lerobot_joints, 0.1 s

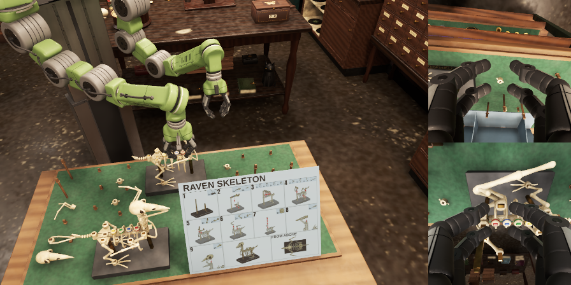R joints -23 49 26 27 132 141 -92, 606 48 209, -15 5 -99, -47 -88 3, 24, tips 18 -20 146, 18 20 147, -18 19 146, -18 -19 146. L joints 19 -18 68 71 130 147 -11, 489 300 182, 19 -9 -98, 44 90 0, 24, tips 18 20 147, 18 -20 146, -18 -19 146, -18 19 146. Torso joints 837. Base. Camera 1314 -307 979, -59 42 -69, 61 79 -4
{"right_j1.pos": -22.5, "right_j2.pos": 49.4, "right_j3.pos": 26.1, "right_j4.pos": 27.3, "right_j5.pos": 131.6, "right_j6.pos": 140.8, "right_j7.pos": -92.0, "right_grip.pos": 19, "right_thumb_x.pos": 18.2, "right_thumb_y.pos": -19.9, "right_thumb_z.pos": 146.4, "right_index_x.pos": 18.4, "right_index_y.pos": 20.3, "right_index_z.pos": 146.6, "right_middle_x.pos": -18.4, "right_middle_y.pos": 19.1, "right_middle_z.pos": 146.1, "right_ring_x.pos": -18.4, "right_ring_y.pos": -19.4, "right_ring_z.pos": 146.4, "left_j1.pos": 19.0, "left_j2.pos": -18.0, "left_j3.pos": 67.7, "left_j4.pos": 71.4, "left_j5.pos": 129.8, "left_j6.pos": 146.8, "left_j7.pos": -10.6, "left_grip.pos": 19, "left_thumb_x.pos": 18.4, "left_thumb_y.pos": 20.1, "left_thumb_z.pos": 146.6, "left_index_x.pos": 18.4, "left_index_y.pos": -19.6, "left_index_z.pos": 146.5, "left_middle_x.pos": -18.4, "left_middle_y.pos": -19.2, "left_middle_z.pos": 146.2, "left_ring_x.pos": -18.4, "left_ring_y.pos": 19.3, "left_ring_z.pos": 146.2, "t1.pos": 837.5, "forward.pos": 0.0, "left.pos": 0.0, "turn_left.pos": 0.0}

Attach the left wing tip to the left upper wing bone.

{"right_j1.pos": -22.0, "right_j2.pos": 46.7, "right_j3.pos": 32.2, "right_j4.pos": 26.3, "right_j5.pos": 127.9, "right_j6.pos": 145.5, "right_j7.pos": -94.2, "right_grip.pos": 19, "right_thumb_x.pos": 18.2, "right_thumb_y.pos": -20.3, "right_thumb_z.pos": 146.6, "right_index_x.pos": 18.4, "right_index_y.pos": 20.1, "right_index_z.pos": 146.6, "right_middle_x.pos": -18.4, "right_middle_y.pos": 18.7, "right_middle_z.pos": 146.1, "right_ring_x.pos": -18.4, "right_ring_y.pos": -19.1, "right_ring_z.pos": 146.4, "left_j1.pos": 19.0, "left_j2.pos": -18.0, "left_j3.pos": 67.7, "left_j4.pos": 71.5, "left_j5.pos": 129.8, "left_j6.pos": 146.8, "left_j7.pos": -10.6, "left_grip.pos": 19, "left_thumb_x.pos": 18.4, "left_thumb_y.pos": 20.1, "left_thumb_z.pos": 146.7, "left_index_x.pos": 18.4, "left_index_y.pos": -19.7, "left_index_z.pos": 146.1, "left_middle_x.pos": -18.4, "left_middle_y.pos": -19.6, "left_middle_z.pos": 146.2, "left_ring_x.pos": -18.4, "left_ring_y.pos": 19.6, "left_ring_z.pos": 146.3, "t1.pos": 837.5, "forward.pos": 0.0, "left.pos": -0.1, "turn_left.pos": 0.0}
